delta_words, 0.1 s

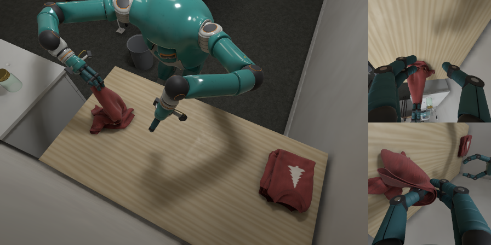R -348 730 529, 63 65 -42, 59 -76 -29, 0, tips 0 -8 143, 12 8 145, -12 8 146. L -99 731 363, -36 93 -2, -39 -17 -90, 51, tips 0 34 145, 12 -34 146, -12 -34 146. Base. Camera 950, 1 90 44, 100 -1 0

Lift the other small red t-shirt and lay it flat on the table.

R right 10 up 30 near 7 tipnear 1 cw 2 tipleft 1t500508497i500493497m500493497 L right 8 up 2 near 2 tipaway 2 tipleft 2 close 1t500500500i500500500m500500500 B500500500
